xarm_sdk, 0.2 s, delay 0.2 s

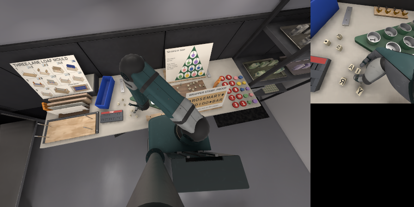R 293 334 22, -33 51 -80, 87 -16 -46, 18, tips 16 23 124, 16 68 124, 6 44 72. Base. Head -3 68. Camera -4 170 893, 37 -2 -93, -5 -100 0
arm.set_servo_cartesian([292.8, 333.6, 21.6, -149.9, -23.0, 67.1])
arm.set_gripper_position(160)
arm.move_thumb(15.6, 22.6, 124.1)
arm.move_index(15.7, 67.6, 124.4)
arm.move_middle(6.4, 43.7, 72.4)
base.move(0.0, 0.0, 0.0)
head.move(-2.6, 68.0)

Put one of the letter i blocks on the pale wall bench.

arm.set_servo_cartesian([301.0, 320.1, 65.0, -150.7, -23.1, 66.6])
arm.set_gripper_position(190)
arm.move_thumb(15.7, 23.0, 124.2)
arm.move_index(14.4, 72.1, 125.4)
arm.move_middle(6.4, 43.7, 74.4)
